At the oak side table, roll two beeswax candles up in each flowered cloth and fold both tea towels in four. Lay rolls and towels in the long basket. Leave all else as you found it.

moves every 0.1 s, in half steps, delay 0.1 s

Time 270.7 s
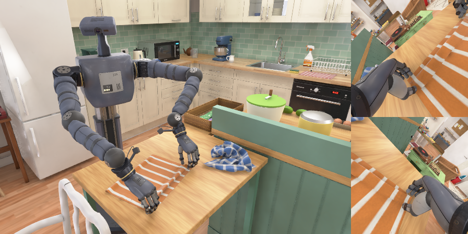C524 R471668424506600503590496456036t515521624i521572626m504571625r487573622l472572610e388607483 L510668488498600494436503577037t515479624i521427625m504429625r487427622l472427610e525582574

Rr500501500
Lt500499500
hold
hold
R500492506499498496500 L497494500496494498500e499494496
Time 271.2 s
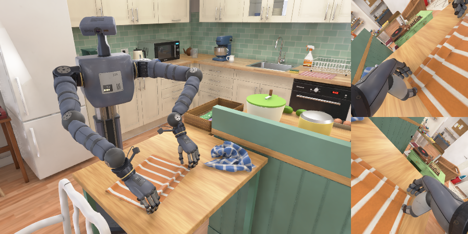C524 R471668424506600503590496456040t515519624i521574625m504574625r487575622l472577609e388607483 L510668488498600494436503577040t516481624i521425626m504426625r488425622l473423609e525582574

R500484511498494489500 L493486498493486496500
R497478520496490481500 L485478495487478493500
R496474528495490474500 L476476492483476488500
R496484537494492473500 L468484489481480482500
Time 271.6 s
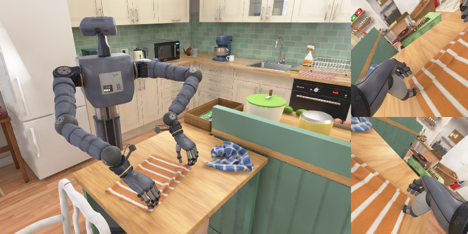C524 R472663428519598500591483462040t515519625i521574625m504574625r487575622l472577609e376613481 L507664487505599485426514566040t516481624i521425626m504426625r488425622l473423609e524582572

R496496542492496474500 L461492482479488481500
R496504545492500477500e439536508 L457500477482496481500
R499506545494500479500 L460504475484500480500
R505510537493500481500 L467512476486500480500e466522455
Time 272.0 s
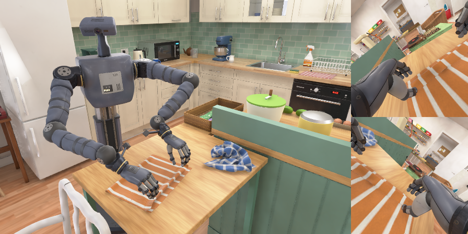C524 R472663436534594495587466464040t515519625i521574625m504574625r487575622l472577609e365620482 L500663482519595473426531559040t516481624i521425626m504426625r488425622l473423609e520587566

R508516526495500486500 L477516481488500484500
R510518513498500489500 L489516486493500490500
R511516503 L502516490497500494500
R511510498499500499500 L507512493499500499500
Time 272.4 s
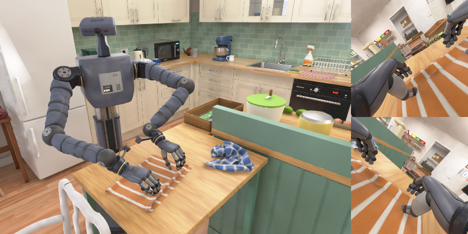C524 R474667440543590492583456465040t515519625i521574625m504574625r487575622l472577609e362626486 L496666478529590466430544556040t516481624i521425626m504426625r488425622l473423609e513592558

R511502495 L511504495
R514500492 L517500492
R519500491 L520500489
R522500488 L522500488
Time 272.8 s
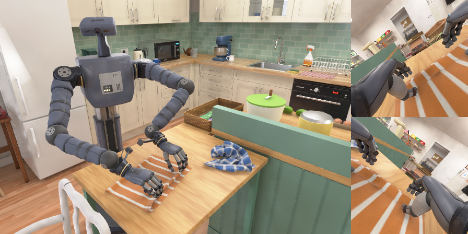C524 R477667439544590491583456466040t515519625i521574625m504574625r487575622l472577609e365626486 L499667476529590466430544556040t516481624i521425626m504426625r488425622l473423609e513593558

R522500488 L522500488
R523500489 L522500488
R522500488 L522498488
R520500486 L520498489e499492496
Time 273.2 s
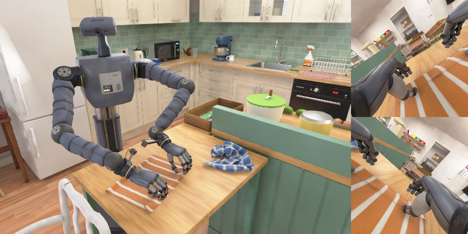C524 R482667436544590491583456466040t515519625i521574625m504574625r487575622l472577609e373623486 L504667473529590466429544556040t516481624i521425626m504426625r488425622l473423609e514593559

R522500488 L522500488
R522498488 L522500488499500499500
R522500488500500497500 L521500491
R522500488 L520500489499500499500t499500500
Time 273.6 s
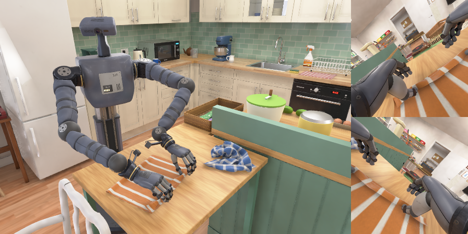C524 R487667433544589491583456466040t515519624i521574625m504574625r487575622l472577609e381622488 L509667470529589466430544556040t516481624i521425626m504426625r488425622l473423609e514592559

R522500488497500497500 L522500488497500497500
R520498486496500496500 L522500488497500497500
R520500486499500496500 L522500488496500496500
R520498486499500496500 L520500489496500496500
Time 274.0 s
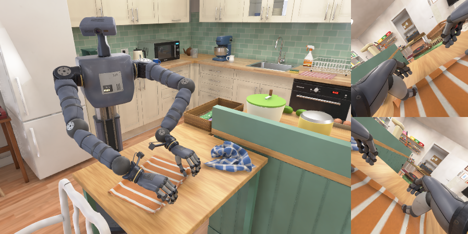C524 R491667430547588490582453467040t515519624i521574625m504574625r487575622l472577609e388620489 L514667468531588464431547555040t515481624i521425626m504426625r488425622l473423609e513592559

R520498489497500494500 L520498489496500496500
R519496491497500494500 L519492491497500494500t500500501
R516490493497500494500 L514488492497500494500e497492494
R513484496 L510484493
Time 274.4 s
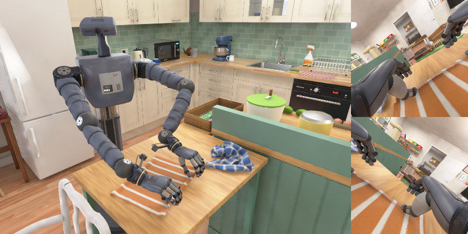C524 R496665428551585489579449467040t515519624i521574625m504574625r487575622l472577609e401612493 L518665465535586462433551553041t515481625i521425626m504426625r488425622l473423609e513593558

R506482497497500497500 L506482497497500497500
R503484497 L504484499
R500492497 L501488499499500499500
hold
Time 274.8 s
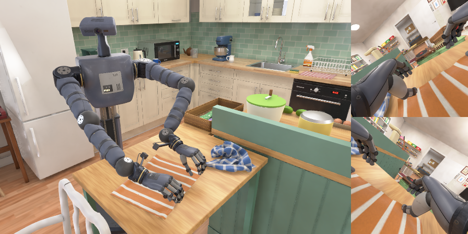C524 R497662427552585488579447468040t515519624i521574625m504574625r487575622l472577609e401611492 L519662464536585460433553553040t515481625i521425626m504426625r488425622l473423609e514591559

hold
hold
R500498500 L500500500
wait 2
R486494502500502503500t500506500i500495500m500495500r500495500l500495500 L488496508501500501500t500493500i500506500m500505500r500505500l500504500
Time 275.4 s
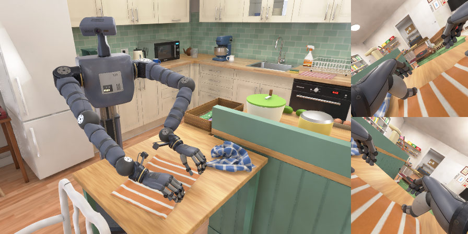C524 R497662427552585488579447468040t515519624i521574625m504574625r487575622l472577609e401611492 L519662464536584460433553553040t515481625i521425626m504426625r488425622l473423609e514591559

R473490509500502506500 L475492518504500504500
R456492520503500509500t500505500i500495500m500495500r500495500l500495500 L461488526508500506500t500494500i500506500m500505500r500505500l500504500
R444486525504500513500t500501500i500499500m500499500r500496500l500496500 L452486534511500509500t500497499i500502500m500501500r500504500l500505500e510478507
R440490529505500514500t500508498i500496499m500497499 L449486537512500510500t501492498i500504499m500502499e508478506
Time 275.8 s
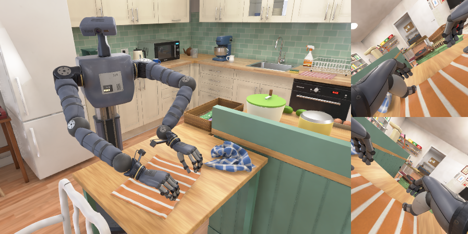C524 R490660429547588488581452467029t515525625i521569625m504569625r487569622l472571609e381619486 L513660469533587464432548555028t515474625i521432626m504431625r488431622l472428609e516588560

R443490529507500513500t500502500i500497500m500497500 L448490538511498512500t500499500i500502500m500503500e506482503
R443490527505502514500t500508498i500496499m500497499 L449492537510498510500
R441492525505502514500t500498501i500500501m500499501e435494484 L449496537511500512500
R441494525505502514500 L449496537511498512500
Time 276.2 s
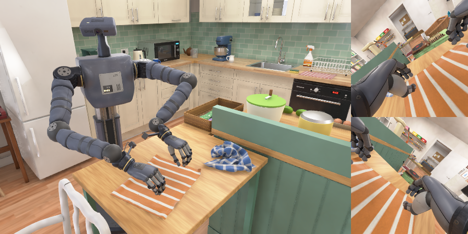C524 R477658436537593490586462465020t515531623i521565625m504566625r487567622l472569609e364619481 L501659478526592472428538558023t515472625i521434626m504434625r488433622l472431609e517585561

R441498525505502514500 L448498538511498512500
R443500524507502513500 L447500537511498512500
R443500524507502513500 L449502537511496512500e496496493
R443504527505504514500 L447504537510496513500
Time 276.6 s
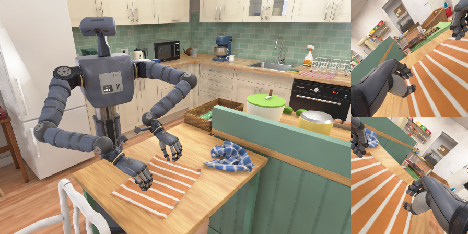C524 R463658442527596494588473462024t515527625i521567626m504566626r487567622l472569609e352619480 L490658487518596480424526559023t515472625i521434626m504434625r488433622l472431609e516585561

R443506527507504516500 L448506535508496512500
R443506524508504514500 L449508537508496512500
R443510524508504514500 L451510538510496513500e493508493
R443514524508502517500 L451514538511498514500
